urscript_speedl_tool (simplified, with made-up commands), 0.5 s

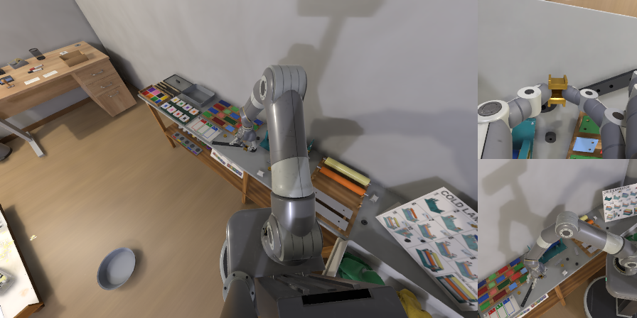R 50 830 628, 0 100 0, -84 0 54, 13, tips 0 -20 175, 30 103 173, 0 16 177, -30 106 171. Base. Camera 897, 0 84 54, 100 0 0

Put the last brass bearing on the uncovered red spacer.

speedl(in_tool([-0.172, -0.058, -0.108, 0.00, 0.01, 0.10]), a=5)
rq_move(255)
set_thumb([0.000, -0.004, 0.002])
set_index([0.000, -0.005, 0.003])
set_middle([0.000, 0.004, 0.004])
set_ring([0.000, -0.012, 0.006])
set_base([0.000, 0.000, 0.000])
